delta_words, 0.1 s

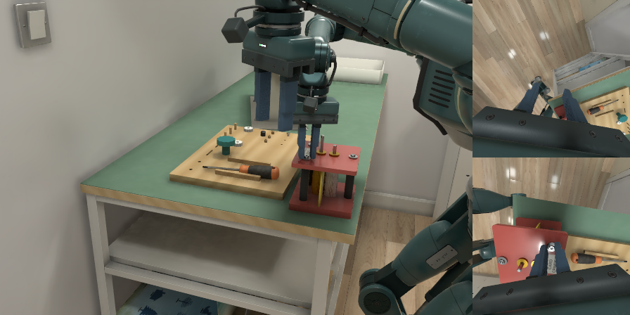R 162 377 934, 0 100 0, -100 0 -5, 14. L 58 205 646, 0 100 1, -53 0 85, 46. Base. Camera 1310, 1 39 92, 100 -1 0

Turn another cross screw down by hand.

R right 0 ccw 28 L right 0 B500500500
